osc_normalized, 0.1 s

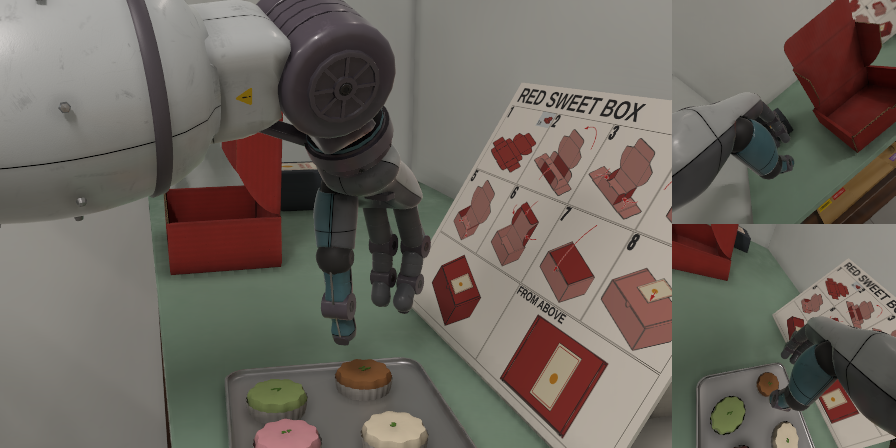R 797 -339 86, 1 3 -100, 71 71 3, 64, tips 22 16 153, 30 100 155, 6 101 155. L 650 411 173, 16 -3 -99, -96 22 -17, 24, tips 21 -36 153, 30 -80 154, 5 -80 154. Base. Camera 616 -917 318, 25 94 -25, 97 -25 0

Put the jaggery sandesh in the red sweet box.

[0.000, 0.000, 0.000, 0.000, 0.000, 0.000, -0.07, 0.000, 0.000, 0.000, 0.000, 0.000, 0.000, 0.000, 0.000, 0.000, 0.000, 0.000, 0.000, 0.000, 0.000, 0.000, 0.60, 0.000, 0.000, 0.000, 0.000, 0.000, 0.000, 0.000, 0.000, 0.000, 0.000, 0.000, 0.000]
